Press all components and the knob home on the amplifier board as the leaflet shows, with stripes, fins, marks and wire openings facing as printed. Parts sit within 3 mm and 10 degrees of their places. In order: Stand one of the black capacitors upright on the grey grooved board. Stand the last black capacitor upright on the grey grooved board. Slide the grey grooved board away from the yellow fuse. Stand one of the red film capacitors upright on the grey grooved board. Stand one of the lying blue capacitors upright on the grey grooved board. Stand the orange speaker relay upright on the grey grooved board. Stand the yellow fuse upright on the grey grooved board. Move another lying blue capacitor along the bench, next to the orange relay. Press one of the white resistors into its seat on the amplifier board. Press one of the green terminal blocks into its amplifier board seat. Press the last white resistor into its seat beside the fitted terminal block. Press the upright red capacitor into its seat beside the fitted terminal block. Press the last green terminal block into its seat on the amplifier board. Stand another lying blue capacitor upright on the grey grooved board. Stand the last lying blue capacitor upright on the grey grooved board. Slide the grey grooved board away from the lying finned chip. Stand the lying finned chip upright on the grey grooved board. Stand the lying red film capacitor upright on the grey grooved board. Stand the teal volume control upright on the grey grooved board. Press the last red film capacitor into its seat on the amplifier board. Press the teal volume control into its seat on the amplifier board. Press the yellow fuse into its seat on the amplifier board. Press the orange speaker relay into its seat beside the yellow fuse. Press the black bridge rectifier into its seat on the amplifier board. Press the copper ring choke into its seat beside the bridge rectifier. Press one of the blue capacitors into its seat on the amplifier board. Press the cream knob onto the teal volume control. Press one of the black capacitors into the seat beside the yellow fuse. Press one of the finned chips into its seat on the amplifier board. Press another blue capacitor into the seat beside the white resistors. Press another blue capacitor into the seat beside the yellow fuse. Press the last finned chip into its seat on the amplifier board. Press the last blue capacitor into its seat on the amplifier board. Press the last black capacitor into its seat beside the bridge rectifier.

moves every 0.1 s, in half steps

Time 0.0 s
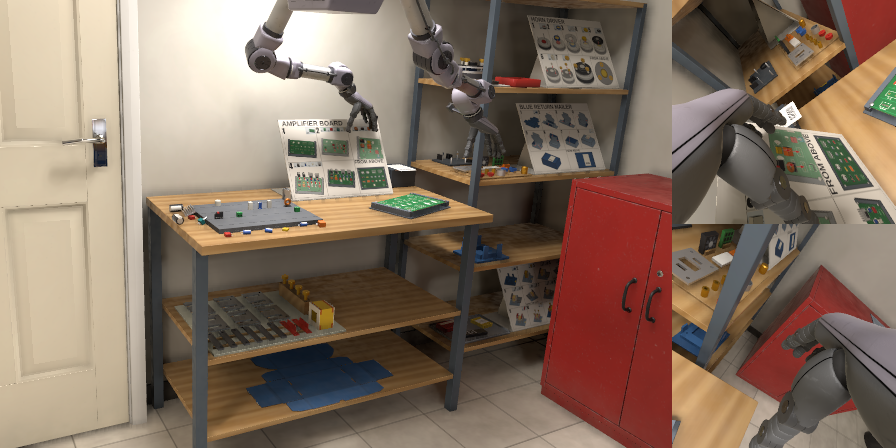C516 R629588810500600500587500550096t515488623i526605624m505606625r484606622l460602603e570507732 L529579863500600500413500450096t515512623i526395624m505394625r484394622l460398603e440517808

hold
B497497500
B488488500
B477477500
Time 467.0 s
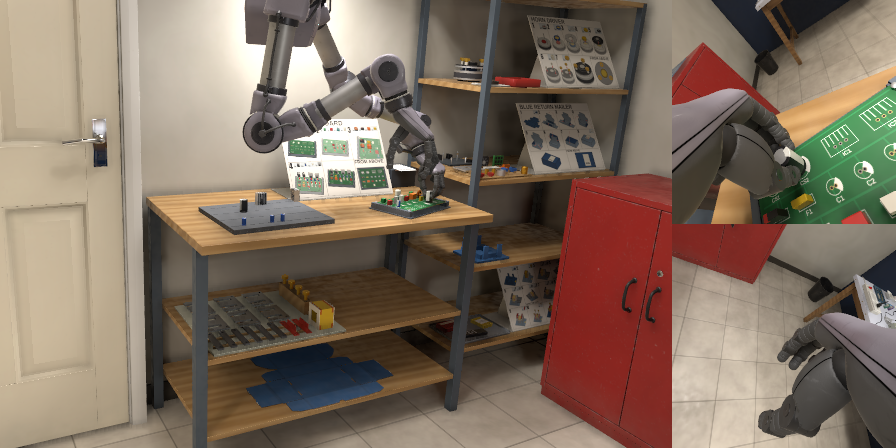C516 R545569624479598495598521499060t515509625i524584626m505584625r486585622l464584610e462554636 L589625809501600500424501565016t515468624i522437625m505437625r488457556l472460551e510539793

L493514497
L493516497
L493516497
L491514496
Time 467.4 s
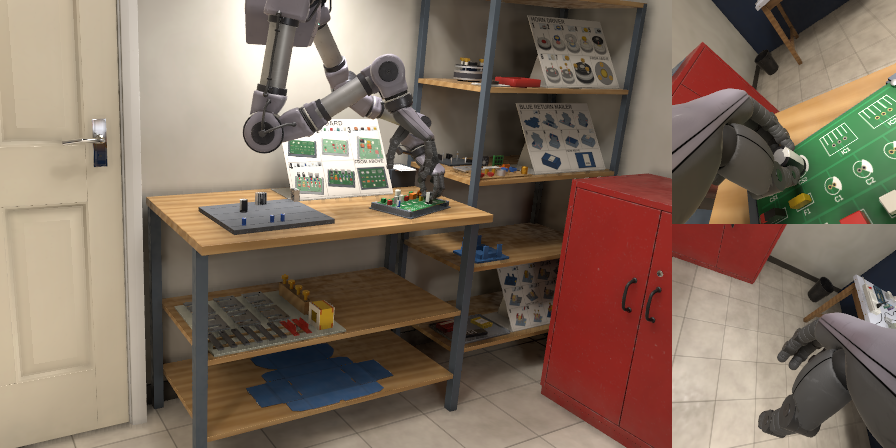C516 R545569624479598495598521499060t515509625i524584626m505584625r486585622l464584610e462554636 L589626809501600500424501565016t515468624i522437625m505437625r488457556l472460551e511539792

L491514496
hold
L491514496
L491512496
L495506499
L498500501t502481494i499510497m500509497
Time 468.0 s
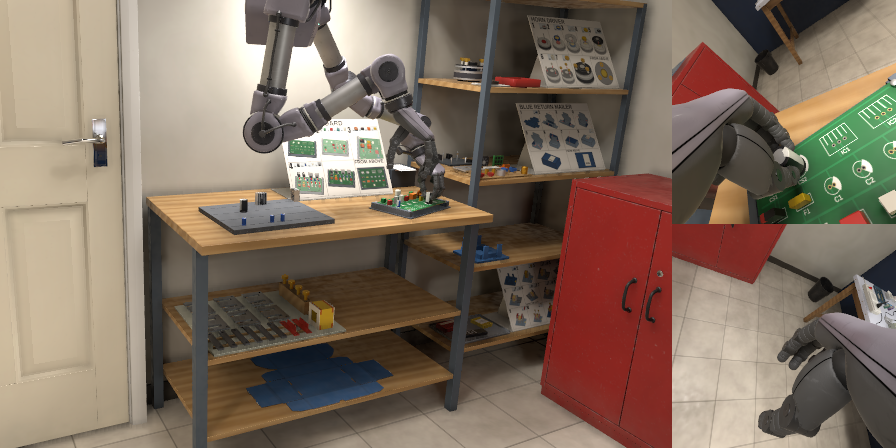C516 R545569624479598495598521499060t515509625i524584626m505584625r486585622l464584610e462554637 L589626809501600500424501565016t515468624i522437625m505437625r488457556l472460551e510539792

L500500500t501493498i500503499m500503499
Lt500501500i500499500m500500499
Lm500499500
hold
Lt500501500i500499500m500499500
Lt500502500i500497500m500498500
Lt500504500i500495500m500496500
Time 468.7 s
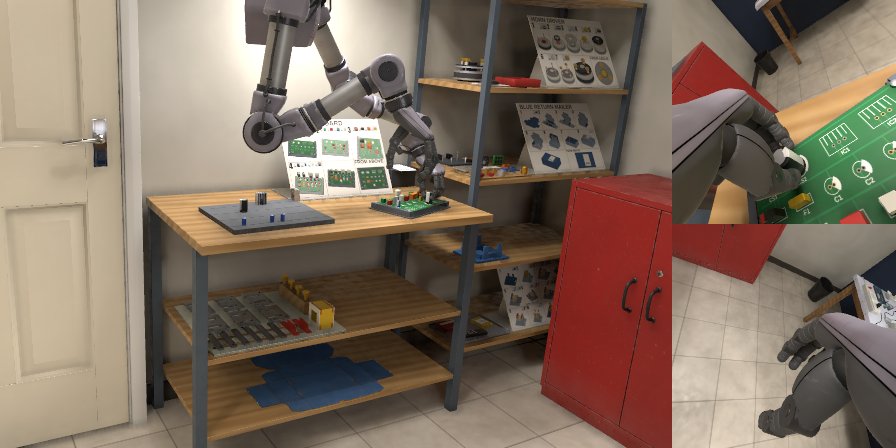C516 R545569624479598495598521499060t515509625i524584626m505584625r486585622l464584610e462554636 L589626809501600500424501565022t515471625i522435625m505434625r488457556l472460551e511538792

Li500497500m500496500
Lt500503500i500499500m500498500r500501502l500501502
Lt500501500m500501500r500501505l500501504
Lr500502506l500501504
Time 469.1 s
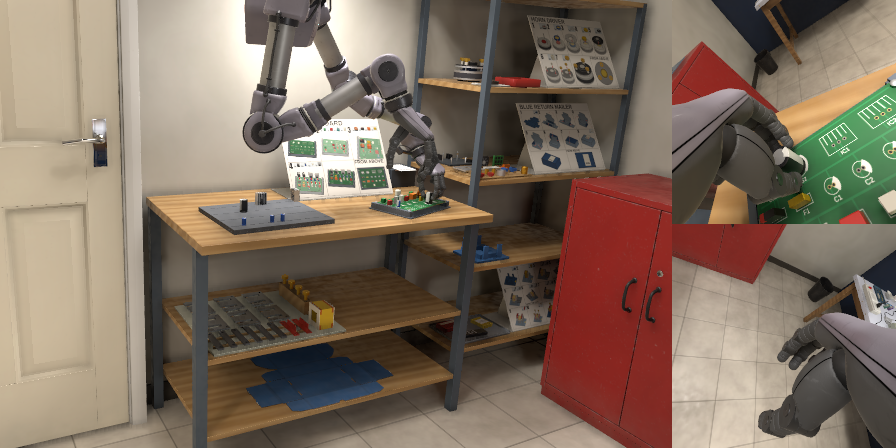C516 R545569624479598495598521499060t515509625i524584626m505584625r486585622l464584610e462554636 L589626809501600500424501565029t515475625i522431625m505431625r488458558l472461553e511538792

Lm500501500r500502506l500501505
Lr500501505l500501504
Ll500501504
L500498500
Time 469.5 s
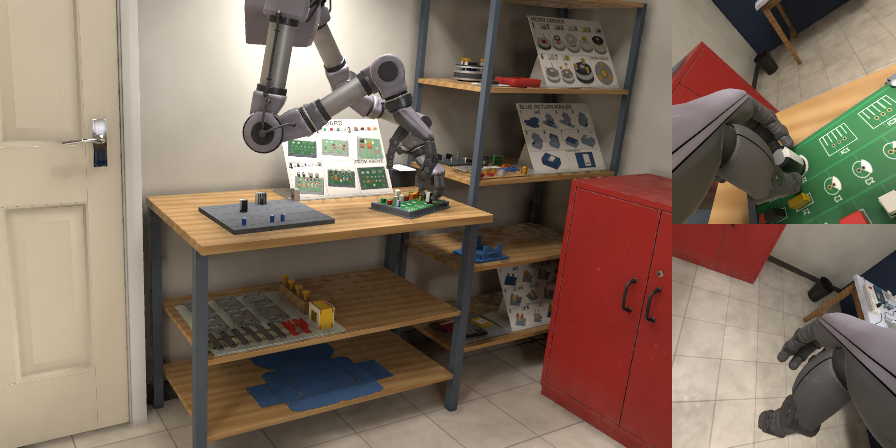C516 R545569624479598495598521499060t515509625i524584626m505584625r486585622l464584610e462554636 L589626809501600500424501565028t515475625i522432625m505432625r489460565l473462558e511538792

L500492500r500500501
L498484501
L500472500
L500462500t500499500
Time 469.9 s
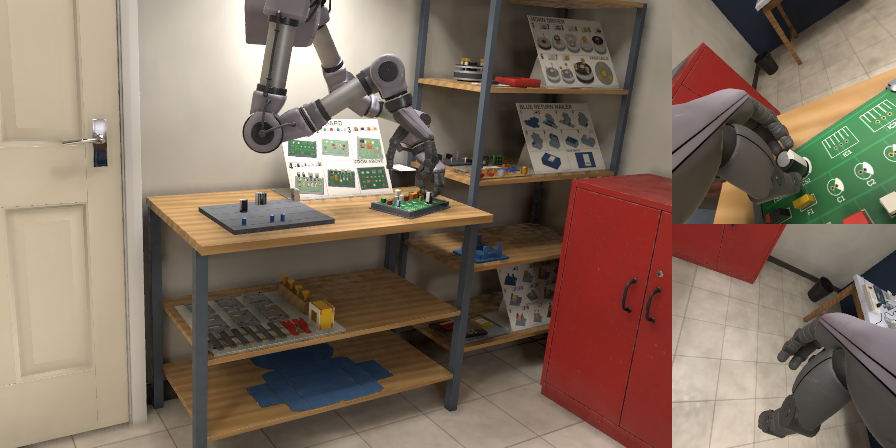C516 R545569624479598495598521499060t515509625i524584626m505584625r486585622l464584610e462554636 L589623809501600500424501565028t515475625i522432625m505432625r489460566l473462560e508539793

L500458500
L496460500
L482460501503508501500
L466464502508516502500
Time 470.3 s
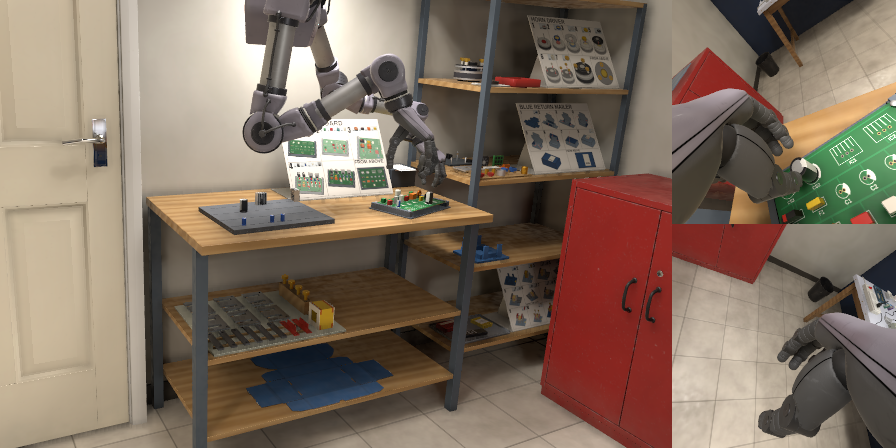C516 R545569624479598495598521499060t515509625i524584626m505584625r486585622l464584610e462554636 L587614809501600501425500566028t515474625i522432625m505432625r489460566l473462560e501539797

L442486504512526504500
L423512504515532505500
L401530505517544506500
L384536504518552508500
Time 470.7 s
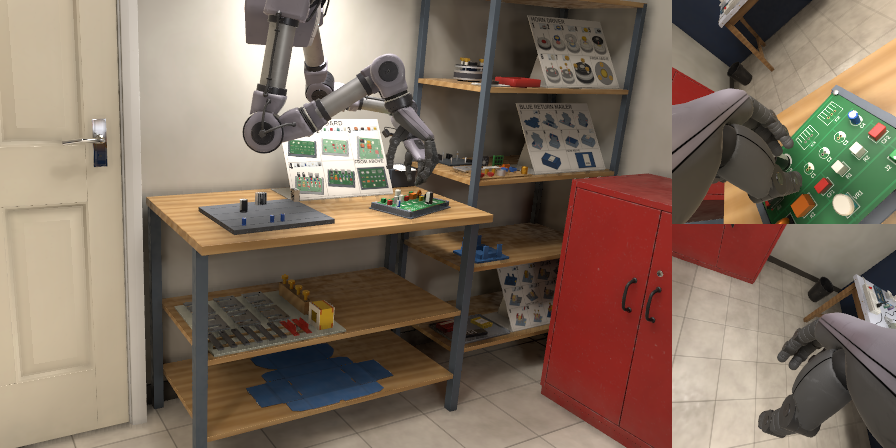C516 R545569624479598495598521499060t515509625i524584626m505584625r486585622l464584610e462554636 L572614810499599512443489582027t515474625i522432625m505432625r489460566l473462560e488540802

L371534502517560509500
L363532500517564509500
L355526498513570511500
L356518497509570511500
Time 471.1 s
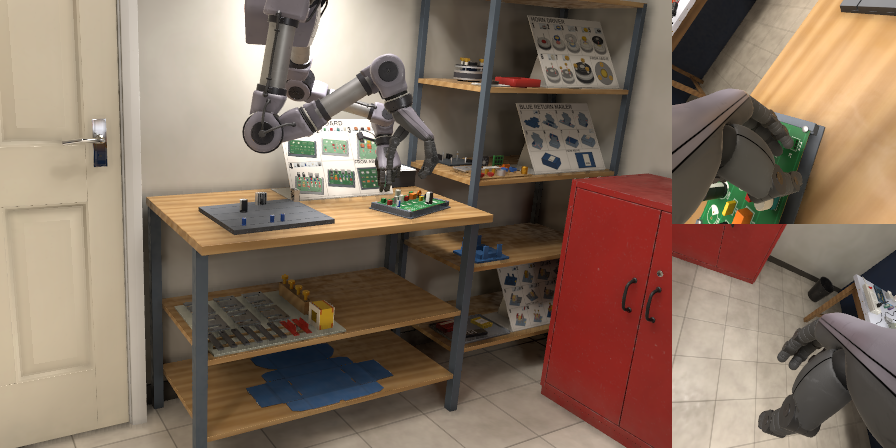C516 R545569624479598495598521499060t515509625i524584626m505584625r486585622l464584610e462554636 L544621810502597524486476596027t515474625i522432625m505432625r489460566l473462560e471537805

L356510493504572511500
L352502490501574513500
L356494485495574515500
L360486483491574517500
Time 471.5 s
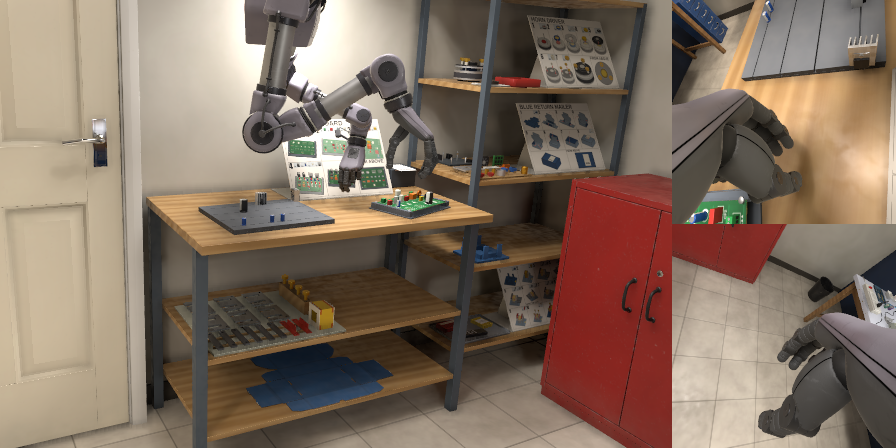C516 R545569624479598495598521499060t515509625i524584626m505584625r486585622l464584610e462554636 L514621807507597523538476589027t515474625i522432625m505432625r489460566l473462560e454530809

L361478482489572516500
L368474478483568515500
L386472480481560516500
L405474482482550513500
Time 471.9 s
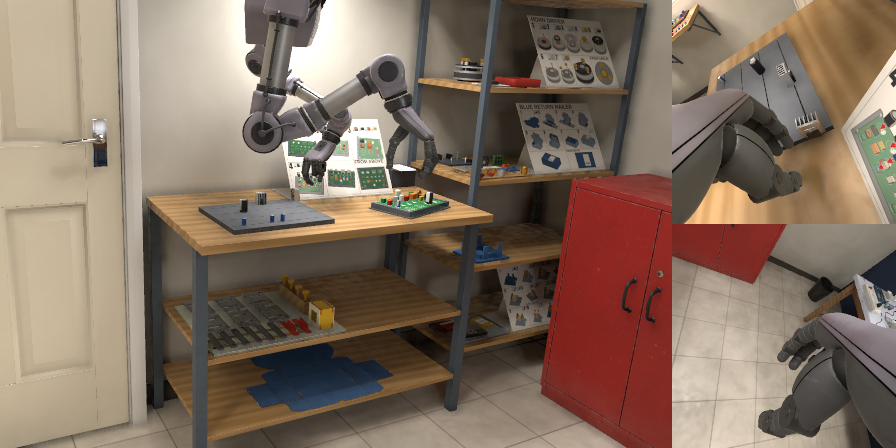C516 R545569624479598495598521499060t515509625i524584626m505584625r486585622l464584610e462554636 L490617803506599512574488566027t515474625i522432625m505432625r489460566l473462560e441520812

L425482484486538511500
L444494489487528510500
L467506492492516507500
L488512496497508502500
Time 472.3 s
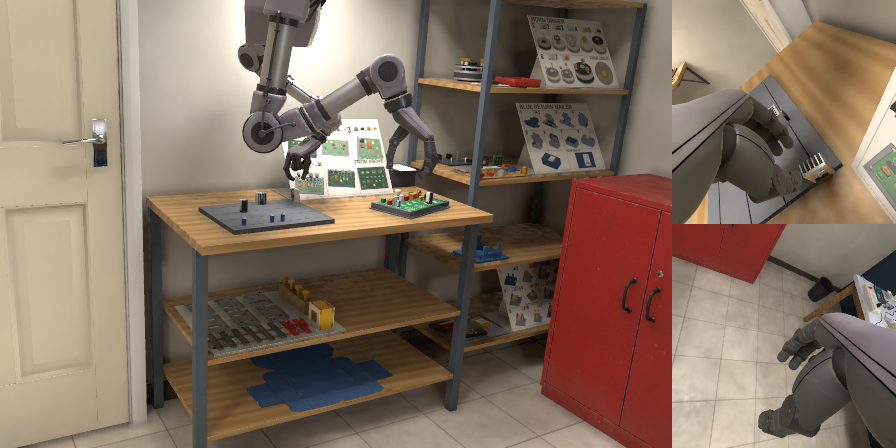C516 R545569624479598495598521499060t515509625i524584626m505584625r486585622l464584610e462554636 L475614799500600500590500544027t515474625i522432625m505432625r489460566l473462560e435517810

L499510498
hold
L500500500
hold
L499502503
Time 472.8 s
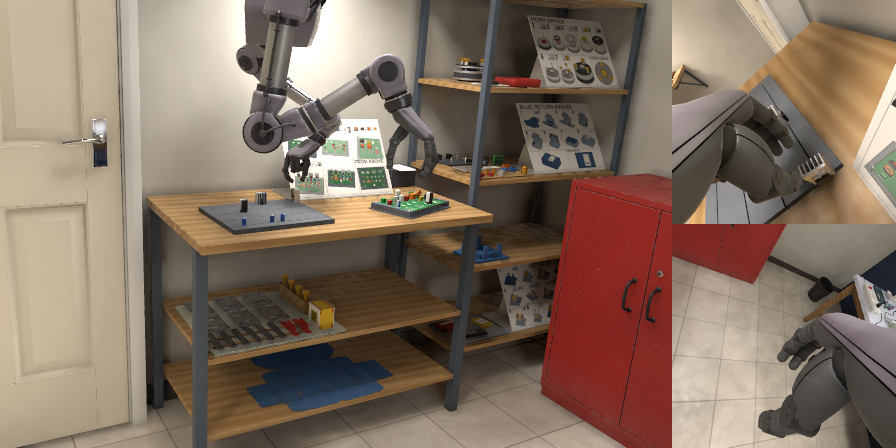C516 R545569624479598495598521499060t515509625i524584626m505584625r486585622l464584610e462554637 L474616799500600500590500543027t515474625i522432625m505432625r489460566l473462560e435519809

L497520511501498502500
L494538517
L494542513
L495534508
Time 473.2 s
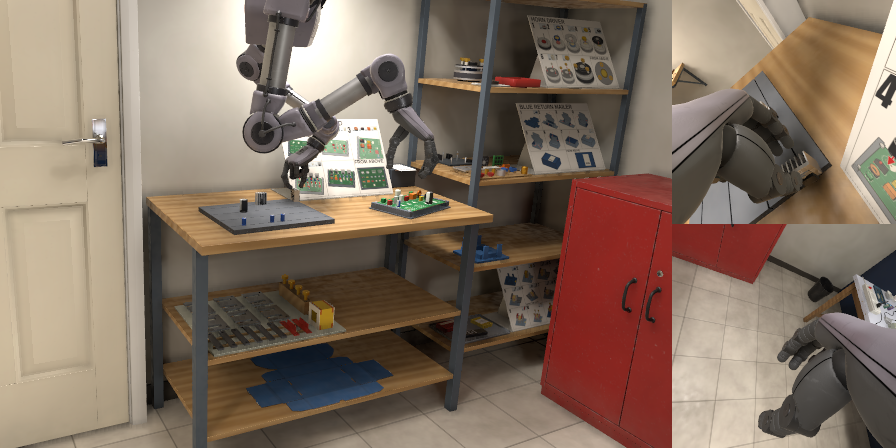C516 R545569624479598495598521499060t515509625i524584626m505584625r486585622l464584610e462554637 L473622801500600500590500544027t515474625i522432625m505432625r489460566l473462560e436523805

L498526504
L499518503
L501510502
L500504500
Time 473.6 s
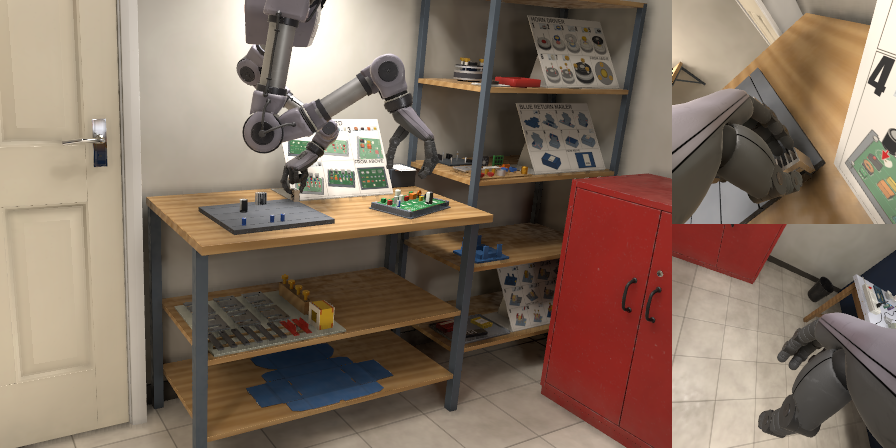C516 R545569624479598495598521499060t515509625i524584626m505584625r486585622l464584610e462554637 L473626802500600500590500544027t515474625i522432625m505432625r489460566l473462560e436527801

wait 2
L500500500t500498500i500502500m500502500
Lt500495500i500505500m500505500
Lt500495500
Lt500495500i500505500m500505500
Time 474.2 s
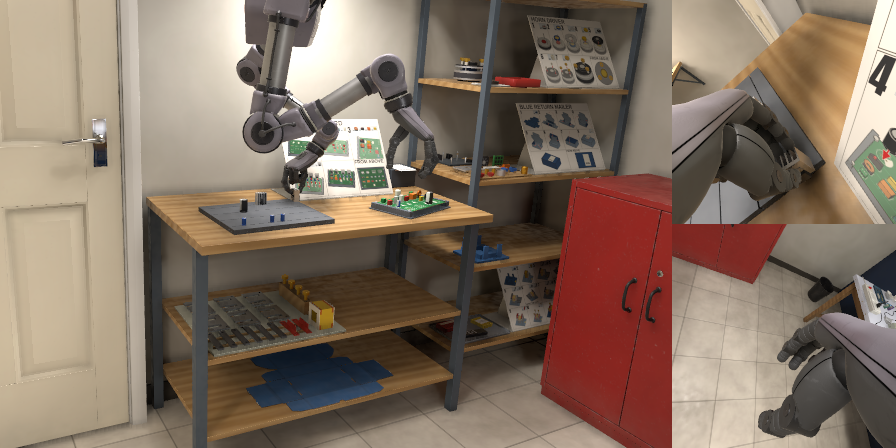C516 R545569624479598495598521499060t515509625i524584626m505584625r486585622l464584610e462554636 L473626802500600500590500544020t515470625i522436625m505436625r489460566l473462560e436527801

Lt500495500i500505500m500505500
Lt500495500i500505500m500505500
Lt501498499i500501499m500501499
Lt502487496i500505498m500504498r500500499l500500499
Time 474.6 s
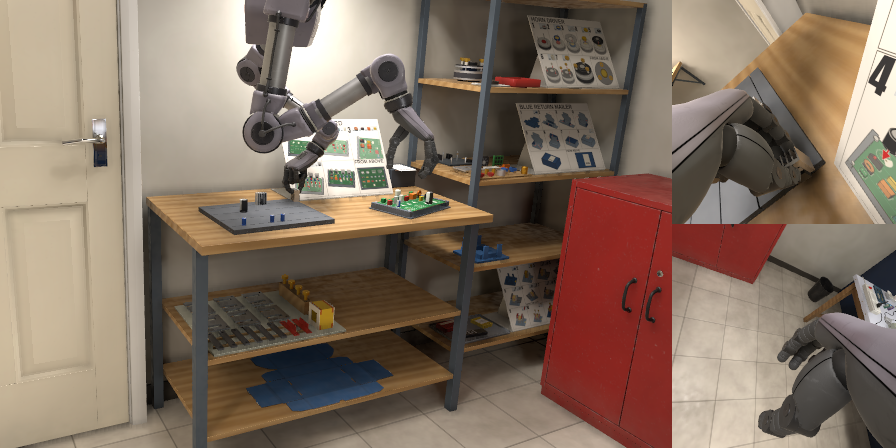C516 R545569624479598495598521499060t515509625i524584626m505584625r486585622l464584610e462554636 L473626802500600500590500544015t515469625i522439626m505439626r489460566l473462560e436527801

Lt503477491i499510496m500509495r500500497l500500497
Lt503471488i499514495m500513494
Lr500500497l500500497
Lt503474489i499515495r500500497l500500498
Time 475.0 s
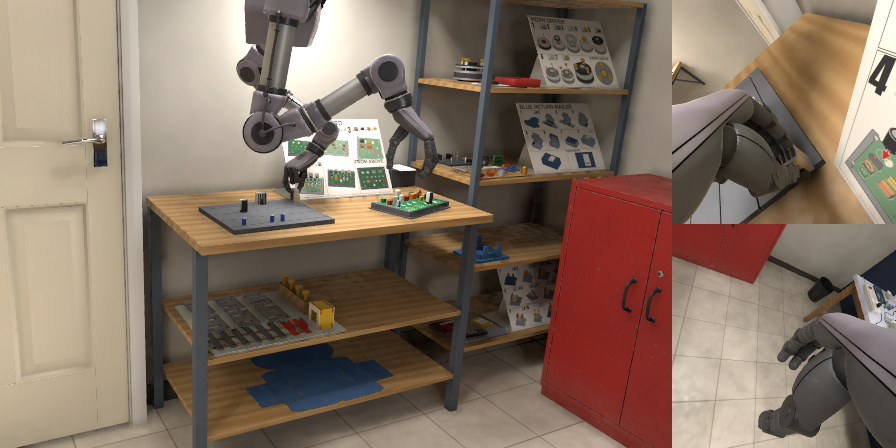C516 R545569624479598495598521499060t515509625i524584626m505584625r486585622l464584610e462554636 L473626802500600500590500544012t515466624i522439625m505439625r489460563l473462556e436527801

Lm500513494l500500498
Lr500500497l500500498
hold
Lr500499497l500499498
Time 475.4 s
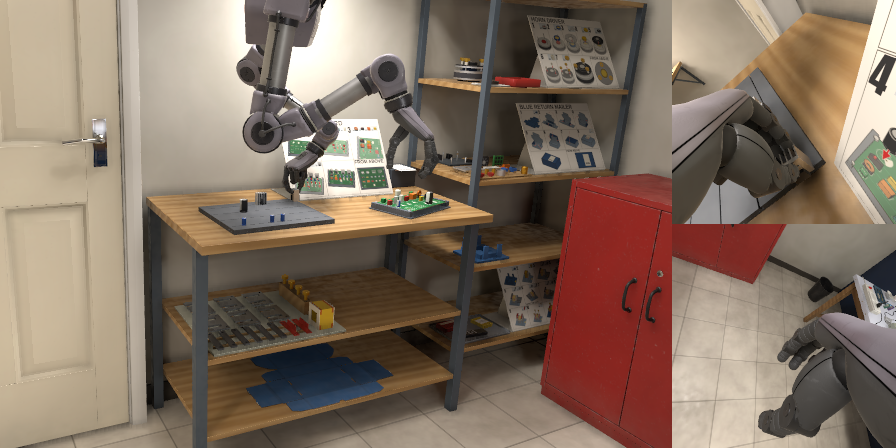C516 R545569624479598495598521499060t515509625i524584626m505584625r486585622l464584610e462554636 L473626802500600500590500544012t515466624i522439625m505439625r489460559l473462554e436527801

L500494500
L500486500
L500476500r500499498l500499498
L498472501
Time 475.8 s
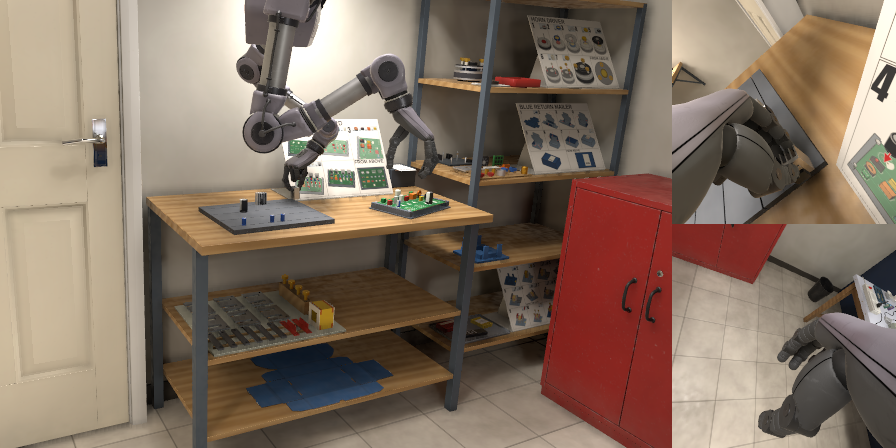C516 R545569624479598495598521499060t515509625i524584626m505584625r486585622l464584610e462554636 L473623802500600500590500544012t515466624i522439625m505439625r488459557l473461552e436525803

L500466500
L504464502502498499500
L518462503505490497500
L537466504509478495500
